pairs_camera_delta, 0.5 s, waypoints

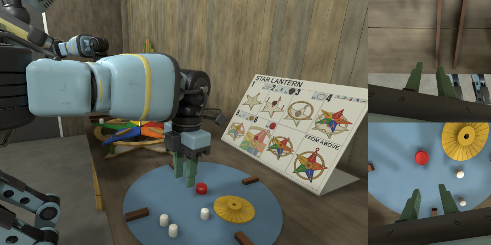R 0 126 513, -4 95 30, 59 26 -77, 36. L -429 -190 1165, -3 95 30, 25 30 -92, 28. Base. Camera 338, 3 -95 -30

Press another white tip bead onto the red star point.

R: position x=+46 y=+21 z=-51 rotation rx=-0.3 ry=-2.0 rz=-1.2 | L: position x=+0 y=+0 z=+0 | base forward=+0 left=+0 turn_left=+0.0
